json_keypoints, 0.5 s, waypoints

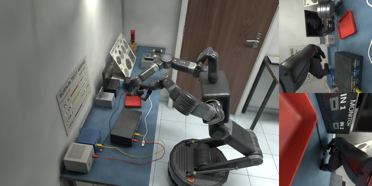R 670 -258 3, -12 -67 -73, 99 -17 0, 21, tips 17 22 106, 17 72 108, 6 43 74, -10 40 66, -21 39 60. L 532 126 194, 48 48 -74, -71 71 0, 10, tips 17 -29 106, 18 -64 108, 7 -44 74, -10 -40 66, -21 -39 60. Base. Camera 386 1220 1112, 11 -78 -62, -99 -15 2
{"right": {"points": [683.7, -176.9, 90.5, 649.5, -254.2, 3.0, 689.9, -261.1, 2.8], "thumb": [17.0, 21.8, 106.2], "index": [16.5, 72.2, 107.9], "middle": [5.9, 43.3, 74.4], "ring": [-9.8, 40.2, 66.1], "little": [-21.5, 38.8, 59.5]}, "left": {"points": [474.7, 68.6, 282.6, 521.4, 136.7, 194.3, 542.3, 115.8, 194.2], "thumb": [17.0, -29.4, 106.4], "index": [17.9, -64.2, 108.0], "middle": [6.6, -43.7, 74.4], "ring": [-9.5, -39.9, 66.4], "little": [-21.1, -39.0, 59.5]}, "base": [0.0, 0.0, 0.000]}

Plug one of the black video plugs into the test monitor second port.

{"right": {"points": [685.4, -177.1, 87.1, 653.6, -254.5, -0.6, 687.9, -260.7, -0.7], "thumb": [17.6, 26.7, 106.0], "index": [17.6, 67.0, 107.6], "middle": [5.7, 43.1, 73.8], "ring": [-9.8, 40.4, 66.4], "little": [-21.4, 39.0, 59.9]}, "left": {"points": [474.8, 68.7, 282.5, 521.4, 137.0, 194.3, 542.4, 116.0, 194.2], "thumb": [17.0, -29.5, 106.4], "index": [17.3, -64.2, 108.4], "middle": [6.6, -43.7, 74.5], "ring": [-9.6, -39.9, 66.5], "little": [-20.9, -39.0, 59.5]}, "base": [0.0, 0.1, 0.000]}
